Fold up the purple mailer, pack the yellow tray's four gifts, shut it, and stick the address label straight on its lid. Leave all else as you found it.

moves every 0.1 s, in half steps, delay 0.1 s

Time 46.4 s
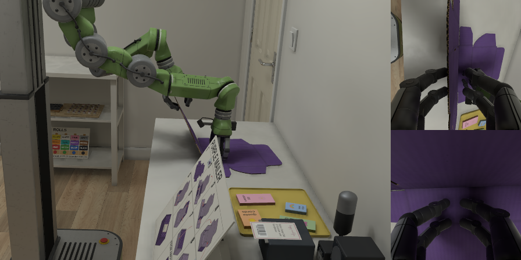C521 R528671641495600499485500599016t519483645i518515645m482513643r482485643e458591628 L490629658539592506591461513024t518521647i518481646m482481646r482520647e412604700

Rt500491502i500509502m500515504r500488504 L454544495500500494500
Rt500493502i500508502m500515504r500487504 Lm500499500
Rm500516504r500486504 Li500499500
R490522498i500507501m500516504r500485504
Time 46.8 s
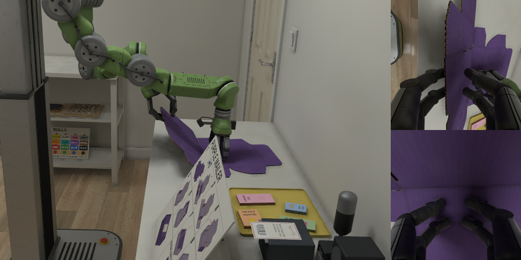C521 R528670642495600499485500599029t519477646i518522646m482518645r482483645e458591628 L479638657544590506589456514024t518521647i518481646m482481646r482520647e403608706

Ri500506501m500516504r500485504
R500500500500500500500m500517504r500484504
Ri500504501r500484504
Rt500501500i500499501m500512503r500488503
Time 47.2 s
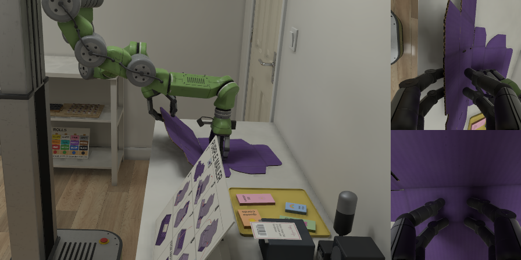C521 R529670642496600499485500599037t519474648i518527647m482525647r482476647e457591628 L480638657543590506589456514025t518521647i518479646m482480646r482520647e403608706

Rt500503499i500496500m500506502r500494502 Lm500500501
Rt500504499m500503501r500496501
Ri500497499m500501500r500498500
Rm500499500r500499500 L496502500
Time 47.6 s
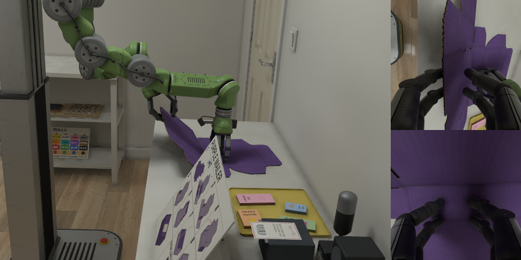C521 R529669642496600499485500599033t519475647i518525647m482531649r482470649e457591627 L480638657543590506589456514026t518521647i518479646m482479647r482520647e403608706

R488516498500500506500m500498500r500501500 L476532497500500496500
R482522498498500508500m500496500r500503500 L452568493502500492500
R474498495498500508500m500495499r500504499 L444590491502500490500
R464466491m500493499r500505499 L454594493500500490500
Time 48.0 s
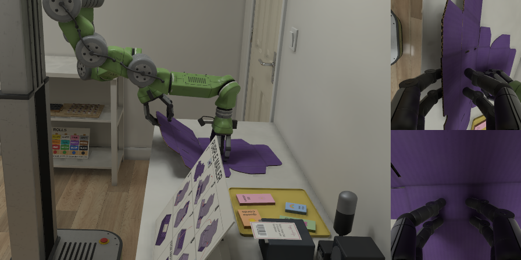C521 R529669642495600499485500599030t519477647i518523647m482531648r482470648e458590628 L475645657546589507588454514026t518521647i518479646m482479647r482520647e400610709

R452452483500500500500m500494499r500505499 L468588495
R433460470500500494500m500496499r500504499 L478576495500500498500
R423484466502500492500 L486548498
R431498468502500492500 L492518500
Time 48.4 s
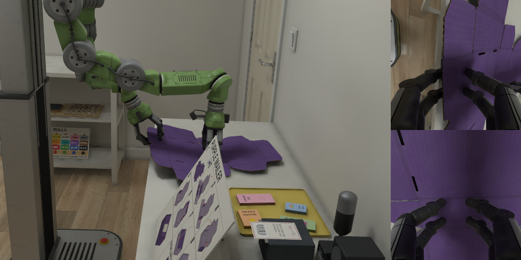C521 R519662638496600499484500599030t519477647i518523647m482524647r482476647e446595625 L468664655549587508585450514025t518521647i518479646m482479647r482520647e395614715

R451518477500500494500
R472536487500500496500
R486548494500502496500
R492548498500502494500 L500500500
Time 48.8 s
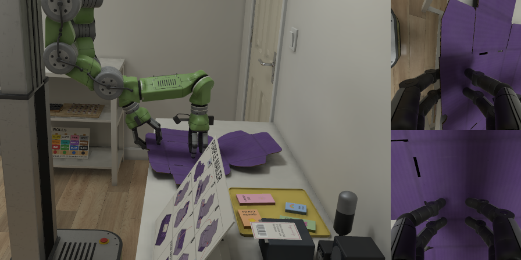C521 R509666633501600500484500599030t519477647i518523647m482523647r482477647e432602621 L467666655550586508585450513025t518521647i518479646m482479647r482520647e395614715

R494534498 Lm500500499
hold
Ri500499501 Li500503499m500503498
R494520500 Li500504499
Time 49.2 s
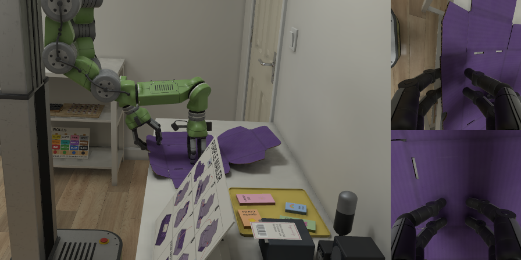C521 R509670632504600500485501599030t519477646i518524646m482523647r482477647e430604621 L467667655550586508585450513028t518521647i518477647m482477647r482520647e395614715

Ri500499502 Lm500504499
Rt499499501 L512482500498500506500i500505499m500505499
Ri500499502 L526464501498500514500
Ri500499502 L538458501498500518500i500506498m500506498
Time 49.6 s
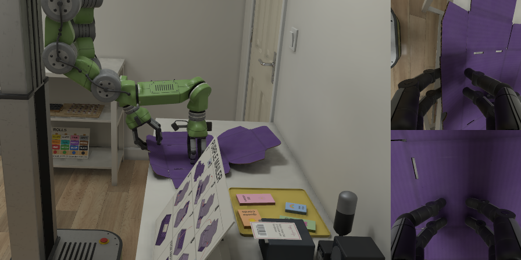C521 R509670633504600500485500599030t519477646i518523646m482523647r482477647e431604621 L468666656549587508586451514028t518521647i518477647m482476647r482520647e395614715

L546462503498500520500i500507498m500507498
L552470505496498520500i500508498m500508498
Ri500500502 L556480505498498516500i500508498m500508498
Rt499501500 L556492507498500514500
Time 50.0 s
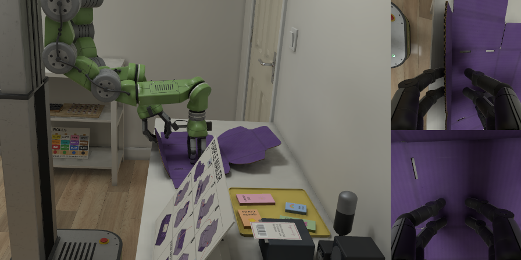C521 R509670633504600500486500599030t519476647i518522646m482523647r482477647e431603621 L476659657536593506592464515028t518521647i518477647m482477647r482520647e401612708

R492522498500498498500 L556502507498500512500i500507498m500508498
L554514507498500510500i500507498
Ri500501502 L550524505498500508500m500507498
L544534505500500506500
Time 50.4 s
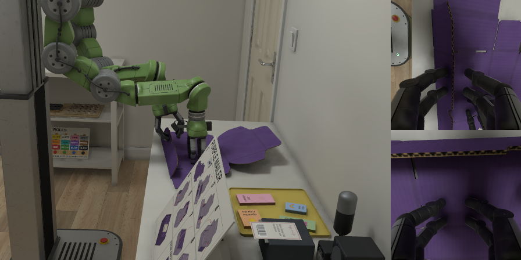C521 R509670633505600501485500599029t518477647i518522646m482523647r482477647e430604621 L487659658527596504595472515025t518521647i518480647m482479647r482520647e410610703

L536540505500500504500m500506498
L524536505
R492522500i500504502 Lt500501499i500500501m500502500r500502500
Rt501502500i500505502 L498510502t500506500i500492502m500495502r500507500
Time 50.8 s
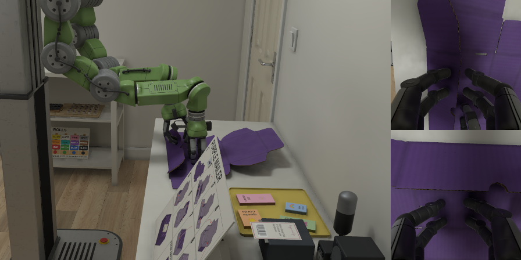C521 R509670633505600500485500599027t517476647i518519646m482523647r482477647e430604621 L493663659524597503596476514020t518521647i518484644m482482644r482520647e416609700

Ri500506502 L482486500t500506500i500490502m500493503
Ri500507503 L464474495502498498500i500488502m500491503
Rt501502501 L450470493i500494501m500492502
Ri500507503 L446486493500500502500m500494501
